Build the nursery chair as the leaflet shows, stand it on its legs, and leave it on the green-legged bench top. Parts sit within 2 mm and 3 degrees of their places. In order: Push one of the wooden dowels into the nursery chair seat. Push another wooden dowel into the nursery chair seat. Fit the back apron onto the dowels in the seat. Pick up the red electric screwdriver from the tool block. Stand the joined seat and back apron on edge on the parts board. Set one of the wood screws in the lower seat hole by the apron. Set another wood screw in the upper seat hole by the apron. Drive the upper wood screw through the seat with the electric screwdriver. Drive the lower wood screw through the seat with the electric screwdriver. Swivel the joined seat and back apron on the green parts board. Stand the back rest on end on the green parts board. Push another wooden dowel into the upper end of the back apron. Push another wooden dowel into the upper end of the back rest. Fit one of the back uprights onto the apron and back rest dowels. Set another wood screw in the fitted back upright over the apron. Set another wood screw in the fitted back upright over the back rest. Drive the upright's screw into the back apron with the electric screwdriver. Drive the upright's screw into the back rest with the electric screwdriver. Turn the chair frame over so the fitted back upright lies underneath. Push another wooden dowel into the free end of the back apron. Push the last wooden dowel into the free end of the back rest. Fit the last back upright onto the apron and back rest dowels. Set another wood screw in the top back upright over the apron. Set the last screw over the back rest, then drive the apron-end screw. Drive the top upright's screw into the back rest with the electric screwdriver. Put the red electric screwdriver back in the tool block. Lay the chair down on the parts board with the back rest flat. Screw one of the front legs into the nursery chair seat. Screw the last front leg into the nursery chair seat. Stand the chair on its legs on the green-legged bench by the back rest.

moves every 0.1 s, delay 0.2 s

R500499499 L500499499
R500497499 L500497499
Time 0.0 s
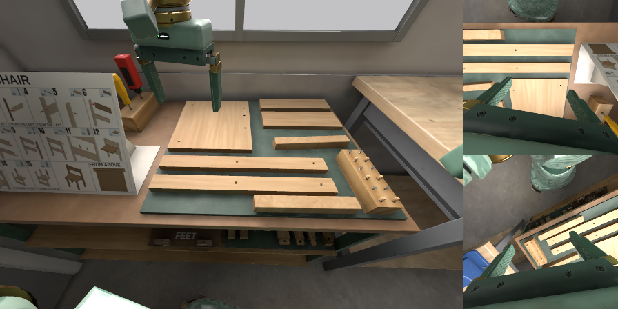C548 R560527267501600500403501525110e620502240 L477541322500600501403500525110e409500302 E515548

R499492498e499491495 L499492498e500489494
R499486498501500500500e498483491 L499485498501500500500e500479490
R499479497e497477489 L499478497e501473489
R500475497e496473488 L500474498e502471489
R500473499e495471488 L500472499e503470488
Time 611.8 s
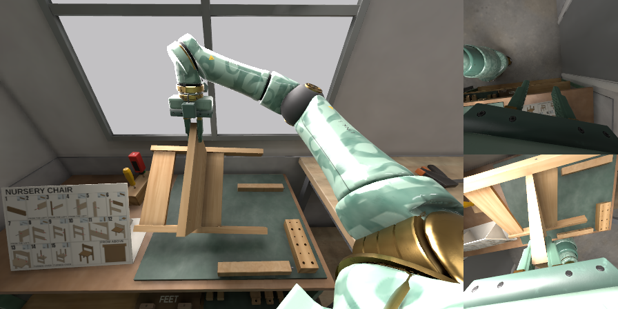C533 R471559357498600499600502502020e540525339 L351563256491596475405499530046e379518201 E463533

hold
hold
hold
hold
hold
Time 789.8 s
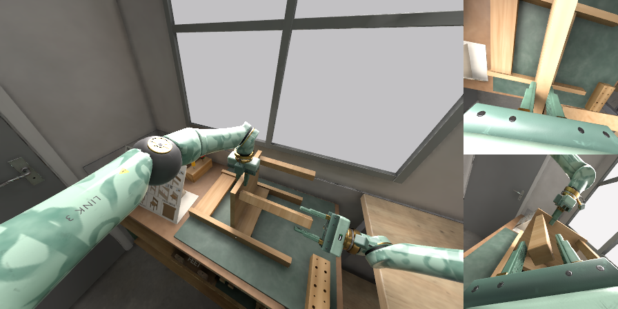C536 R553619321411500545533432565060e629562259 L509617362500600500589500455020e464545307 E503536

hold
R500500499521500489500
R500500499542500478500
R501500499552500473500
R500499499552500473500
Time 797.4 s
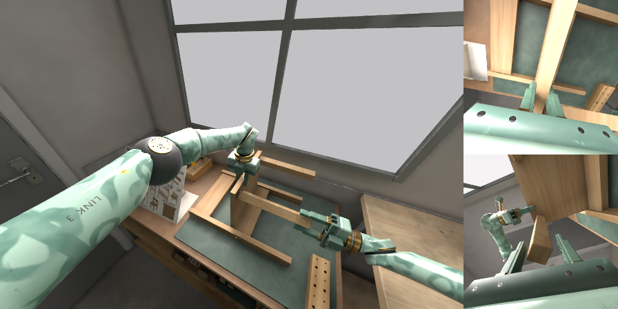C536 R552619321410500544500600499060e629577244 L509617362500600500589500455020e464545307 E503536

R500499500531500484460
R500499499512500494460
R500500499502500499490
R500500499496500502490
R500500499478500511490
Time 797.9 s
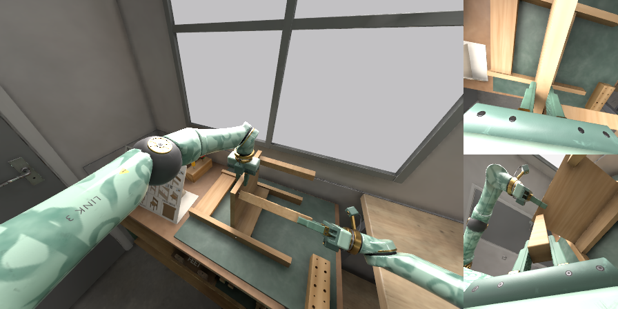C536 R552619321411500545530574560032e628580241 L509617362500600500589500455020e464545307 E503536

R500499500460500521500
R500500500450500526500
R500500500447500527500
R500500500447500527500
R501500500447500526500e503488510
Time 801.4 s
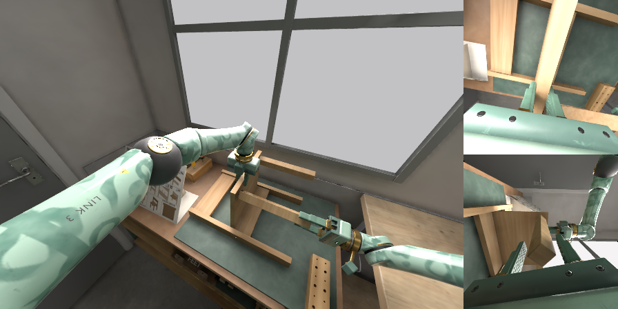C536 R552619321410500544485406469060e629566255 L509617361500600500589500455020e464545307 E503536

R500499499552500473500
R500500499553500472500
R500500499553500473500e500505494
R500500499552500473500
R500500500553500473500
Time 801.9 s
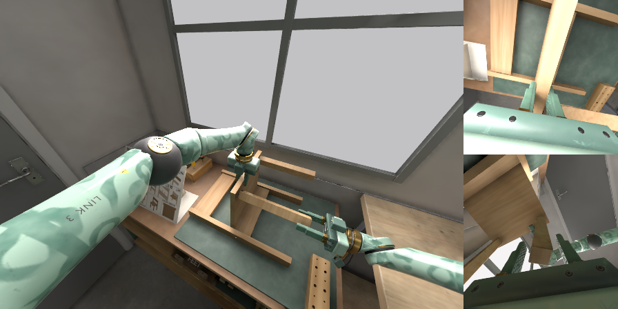C536 R552619321410501544456485411060e630570250 L509617362500600500589500455020e464545307 E503536

R500500499553500473500
R500499499553501473500
R500499499552501473500
R500500499552500473500
R500500499552500473500e498507495
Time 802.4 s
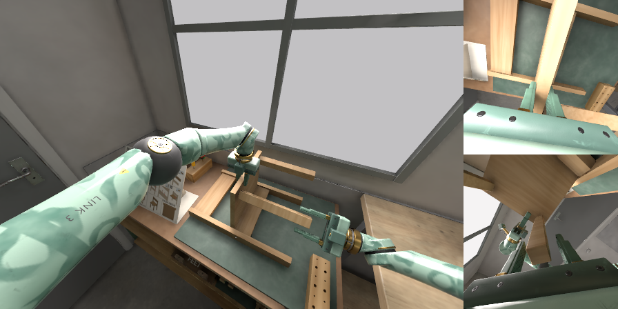C536 R552619321410501545474580446060e629574246 L509617362500600500589500455020e464545307 E503536

R500500499553500473500
R500499499553500473500
R500499499549500475460
R500500499531500484460
R500500500512500494460
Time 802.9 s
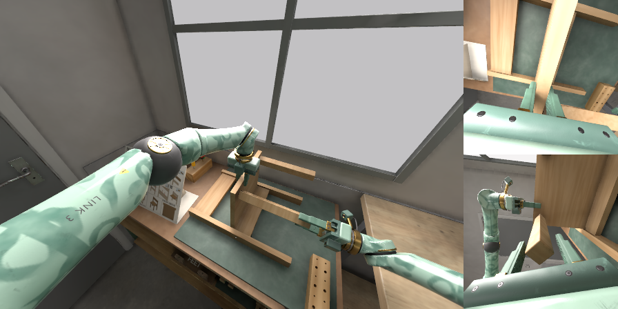C536 R552619321411501545519591536060e628578242 L509617361500600500589500455020e464545307 E503536

R500500500502500499490
R500499500496500502490
R500499500478500511490
R500500500460500521500
R500500500450500526500
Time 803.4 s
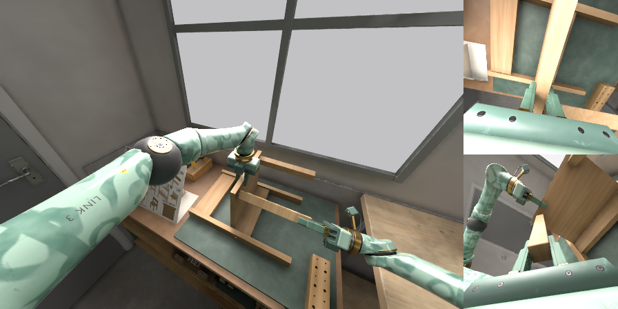C536 R552619321410500545530575559032e628580241 L509617362500600500589500455020e464545307 E503536

R500500500447500527500e503489509
R500500500447500527500
R501500501447500526500
R500501500447500526500
R500502500447500526500
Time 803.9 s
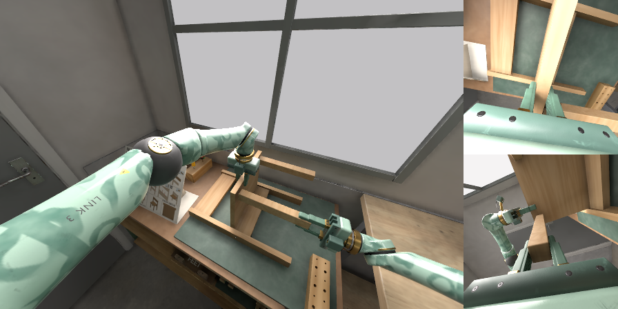C536 R552619321410500544489597479032e629576245 L509617362500600501589500455020e464546307 E503536

R500502500447500526500
R500502500447500526500e502490510
R500502500447500526500
R500502500446499526500
R500503499446499526500
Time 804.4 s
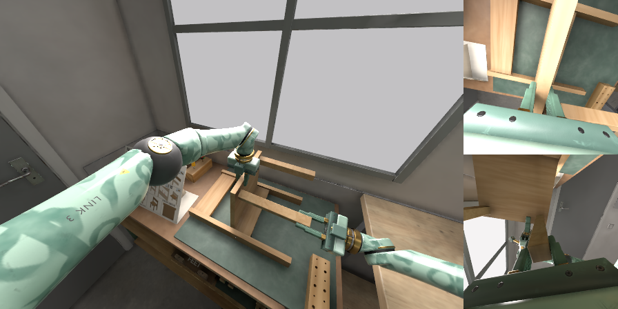C536 R552619321410499545457527414032e630572249 L509617362500600501589500455020e464545307 E503536

R499503498447499526500
R499503498447499526500
R499502498447499526500
R499502498447498526500e499491510
R499502497447498527500
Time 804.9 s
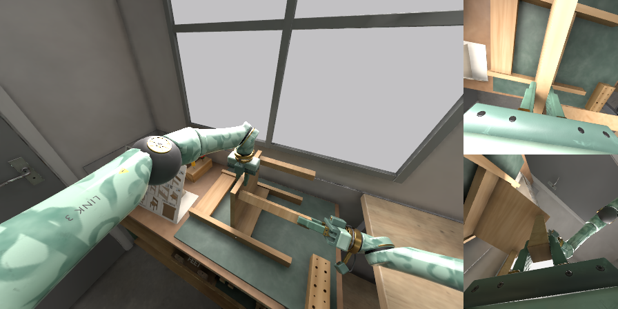C536 R553618321411499545469428438032e630568252 L509617361500600501589500455020e464545307 E503536

R499501497447498527500
R498501497448498527500
R498500497448499528500e498492510
R499500497451499526528
R499499498469499517500
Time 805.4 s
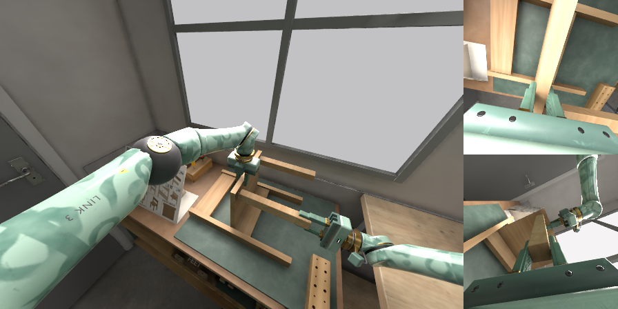C536 R553619321411500545513405527032e629564257 L509617361500600501589500455020e464545307 E503536

R499499498488499507500
hold
hold
hold
hold
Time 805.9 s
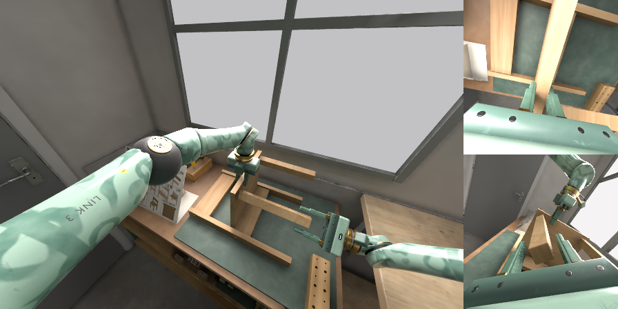C536 R552619321410500544533433567060e629562260 L509617362500600501589500455020e464545307 E503536

hold
R501500499
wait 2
R500500500
hold
R500500500503500498500
R500500499521500489500
R500500499540500479500
R501500499550500474500
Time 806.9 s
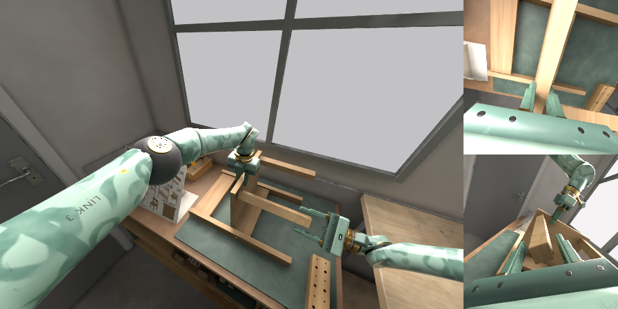C536 R553619321410500544532432565060e629562260 L509617362500600501589500455020e464545307 E503536

R501499499552500473500
R500499499553500473500
R500500499553500473500e501505494
R500500499553500473500
R500499500553501473500
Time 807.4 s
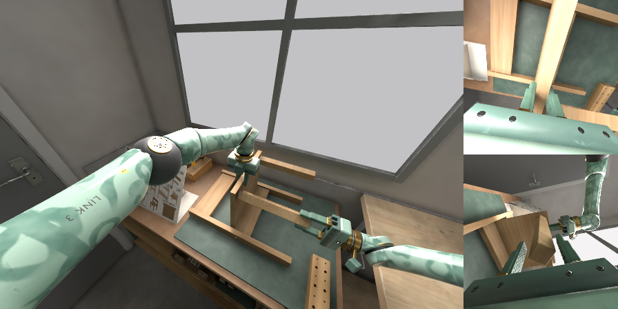C536 R552619321410500544494401488060e630566255 L509617362500600500589500455020e464545307 E503536

R500500499552501473500
R501500499552500473500
R501500499552500473500
R500500500553500472500
R500500499553501473500
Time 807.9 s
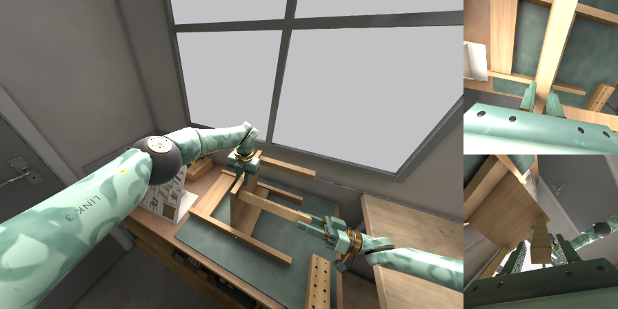C536 R552619321410500544459464416060e630569251 L509617361500600500589500455020e464545307 E503536

R500499499552500473500e499505494
R500500499552500473500
R500500500553500473500
R500500499553501473500
R500499499552501473500
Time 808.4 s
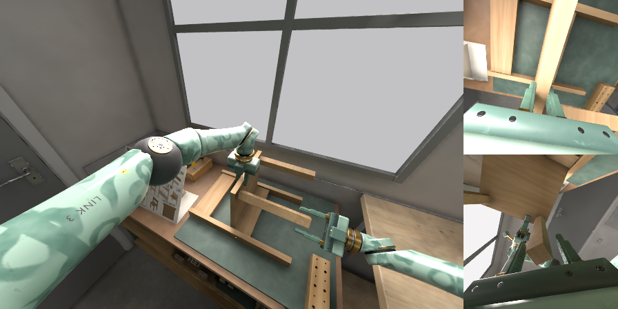C536 R553619321410501544467565431060e629573247 L509617362500600500589500455020e464546307 E503536

R500499499552500473500
R500500499552500473500e498507495
R500500499553500473500
R500499499549500475460
R500500499531500484460
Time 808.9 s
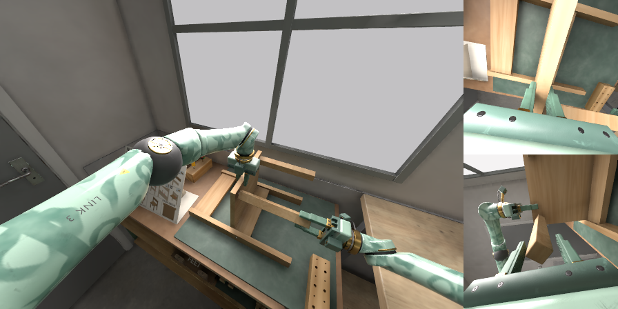C536 R553620321411501545510598518060e628578243 L509617362500600500589500455020e464545307 E503536

R500500500512500494460
R500500500502500499490
R500500500496500502490
R500500500478500511490
R500500500459500521500
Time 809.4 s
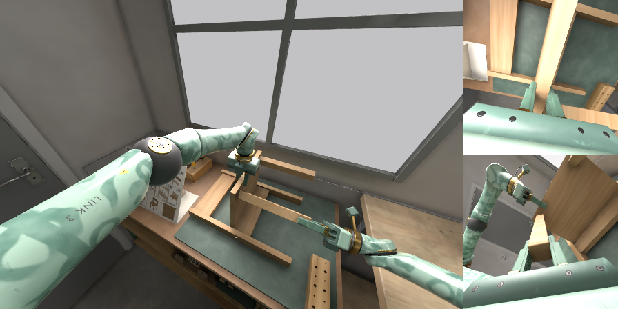C536 R553619321410500545530574560032e628580241 L509617362500600500589500455020e464545307 E503536

R500500500450500526500
R500500500448500527500
R500501500447500527500
R500501500446500527500e503489510
R500501500446500527500
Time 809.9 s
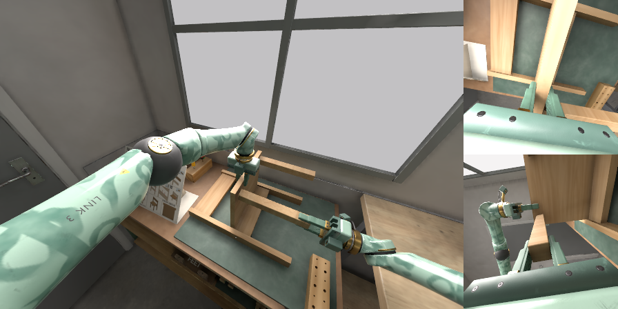C536 R552619321410500544499600499032e629577244 L509617362500600500589500455020e464546307 E503536

R500502500447500526500
R500502500447500526500
R500502500446500526500
R500503500446499526500
R500503500447499526500
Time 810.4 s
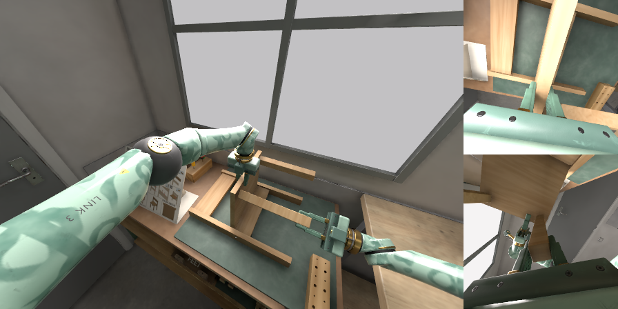C536 R553619321410499544460547421032e630572248 L509617362500600500589500455020e464545307 E503536

R500503499446499526500e500491510
R499503499447499526500
R499503498447499526500
R499502498447499527500
R499502498446499527500
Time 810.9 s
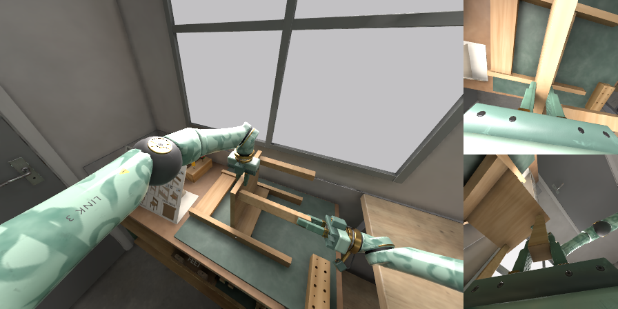C536 R553619321410499545463445425032e630569252 L509617362500600500589500455020e464545307 E503536

R499502498447499527500e499491511
R499502498447499527500
R499501498447499527500
R499501498447499528500
R499500498451499526528
